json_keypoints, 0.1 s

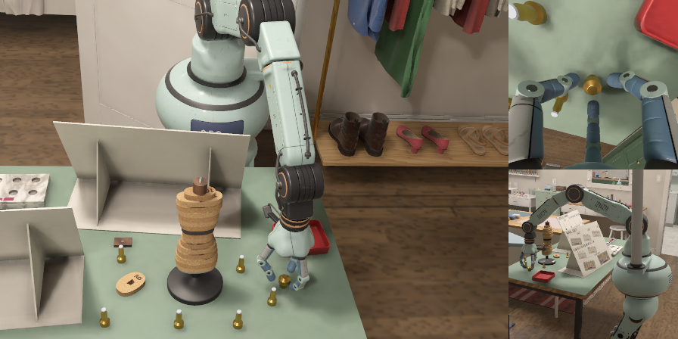R 604 113 32, 1 1 -100, 7 100 1, 42, tips 0 -29 146, 25 15 146, -25 15 146. Base. Camera 1527 -155 991, -80 15 -58, 12 99 9
{"arm": {"points": [603.4, 112.2, 151.6, 602.0, 82.4, 31.4, 606.1, 143.9, 31.9], "thumb": [0.0, -28.6, 146.5], "index": [24.9, 14.5, 146.3], "middle": [-25.1, 14.7, 146.4]}, "base": [0.0, 0.0, 0.000]}

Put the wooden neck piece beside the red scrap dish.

{"arm": {"points": [602.8, 110.5, 184.7, 601.3, 80.8, 64.5, 605.6, 142.3, 65.0], "index": [25.8, 14.9, 146.3], "middle": [-24.9, 14.6, 146.4]}}
